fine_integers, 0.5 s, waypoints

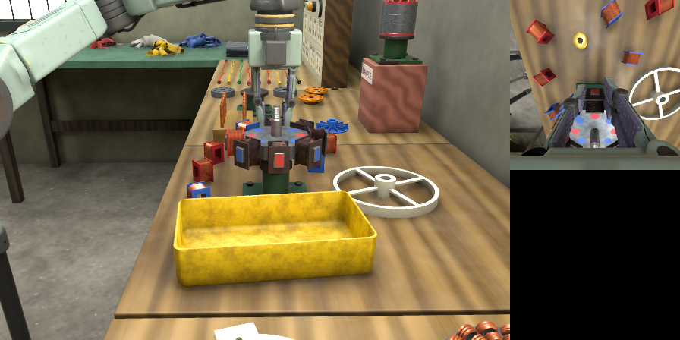R 647 203 114, 0 0 -100, 99 13 0, 29. Base. Camera 708 -534 328, -12 92 -38, 99 12 -1
64715,20344,11414,-20655,-23635,-26,2908,0,0,0

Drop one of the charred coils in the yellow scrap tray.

64150,24990,12200,-20661,-23645,-24,2051,1,2,1
